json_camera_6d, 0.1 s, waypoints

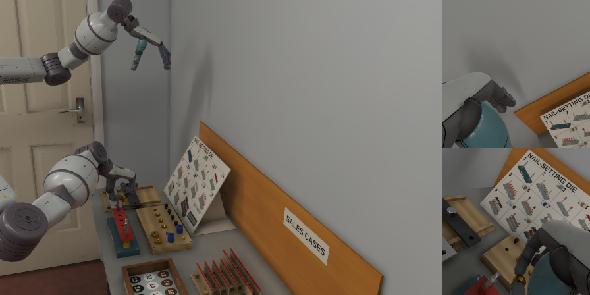R -373 198 1653, 0 93 37, 76 -25 60, 4, tips 24 40 133, 28 74 135, 9 55 79. L -293 -338 1798, -5 94 33, -89 11 -44, 119, tips 22 14 152, 30 -130 154, 6 -130 154. Base. Camera 888, 5 -94 -34
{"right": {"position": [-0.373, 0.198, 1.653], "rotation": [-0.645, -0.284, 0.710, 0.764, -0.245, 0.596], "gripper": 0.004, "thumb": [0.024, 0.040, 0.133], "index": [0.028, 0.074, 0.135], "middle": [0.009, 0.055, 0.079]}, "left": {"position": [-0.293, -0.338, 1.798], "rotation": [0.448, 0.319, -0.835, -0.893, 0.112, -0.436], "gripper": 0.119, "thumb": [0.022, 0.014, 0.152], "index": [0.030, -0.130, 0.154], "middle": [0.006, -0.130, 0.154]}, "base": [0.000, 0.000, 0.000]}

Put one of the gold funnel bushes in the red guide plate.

{"right": {"position": [-0.387, 0.231, 1.649], "rotation": [-0.631, -0.285, 0.721, 0.776, -0.230, 0.588], "gripper": 0.000, "thumb": [0.026, 0.054, 0.127], "index": [0.029, 0.062, 0.128], "middle": [0.009, 0.055, 0.079]}, "left": {"position": [-0.293, -0.339, 1.797], "rotation": [0.451, 0.321, -0.833, -0.891, 0.112, -0.439], "gripper": 0.119, "thumb": [0.022, 0.014, 0.152], "index": [0.030, -0.130, 0.154], "middle": [0.006, -0.130, 0.154]}, "base": [0.000, 0.000, 0.000]}
